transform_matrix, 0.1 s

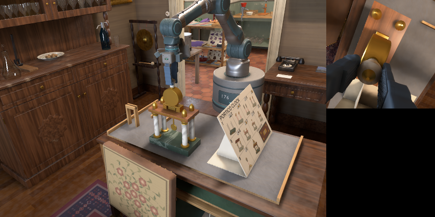R 680 -85 369, 0 1 -100, -99 -12 0, 32. Base. Camera 1615 543 796, -71 -54 -45, -58 82 -6
matrix: 0.121 -0.993 -0.002 0.680 -0.993 -0.121 0.007 -0.085 -0.008 0.001 -1.000 0.369; gripper: 0.032
base: 0.000 0.000 0.000

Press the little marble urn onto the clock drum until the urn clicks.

matrix: 0.121 -0.993 -0.001 0.681 -0.993 -0.121 0.007 -0.085 -0.007 0.000 -1.000 0.366; gripper: 0.023
